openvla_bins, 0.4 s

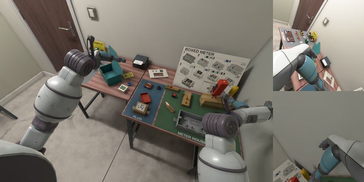R 501 50 557, 48 -31 82, 88 16 -46, 119, tips 21 -14 152, 30 130 154, 6 130 155. L -115 -186 696, 78 -7 63, 60 36 -71, 84, tips 21 14 152, 22 -125 154, 8 -55 98. Camera 726, 0 -66 -75

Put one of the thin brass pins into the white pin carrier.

128 128 128 128 128 128 255 128 128 128 128 128 128 128 128 128 138 132 132 130 127 138 160 128 123 129 128 138 129 128 129 125
